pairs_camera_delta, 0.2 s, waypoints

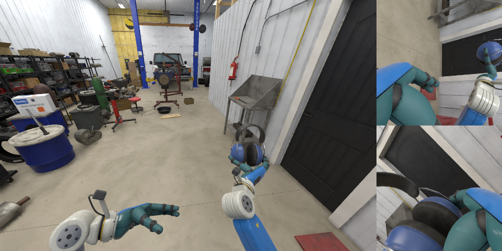R 252 135 543, 0 -46 89, 100 0 0, 96, tips 14 -23 117, 21 114 116, 3 113 121. L -57 262 355, 97 0 -26, -25 -24 -94, 96, tips 15 12 123, 21 -106 124, 4 -106 125. Base. Head 0 27. Camera 1545, 0 -89 -46

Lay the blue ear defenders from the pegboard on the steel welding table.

R: position x=+0 y=+0 z=-1 rotation rx=+0.1 ry=+0.0 rz=-0.1 thumb thumb_x=-1 thumb_y=+25 thumb_z=+7 index index_x=-1 index_y=-13 index_z=+3 middle middle_x=+1 middle_y=-19 middle_z=+3 | L: position x=+0 y=+0 z=-1 | base forward=+58 left=+0 turn_left=-0.1
